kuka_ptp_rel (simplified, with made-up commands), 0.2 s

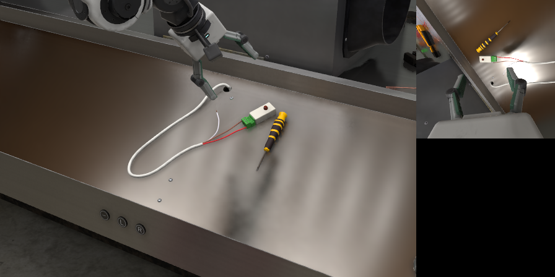R joints 21 44 135 2 52 -83, 826 -301 1049, 58 -20 -79, -68 42 -60, 94. Torso joints 440. Camera -212 -912 1560, 74 47 -47, 54 -84 -1

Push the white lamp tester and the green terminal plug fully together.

PTP_REL {A1 -0.10, A2 -0.82, A3 0.57, A4 -0.64, A5 -1.14, A6 0.11}
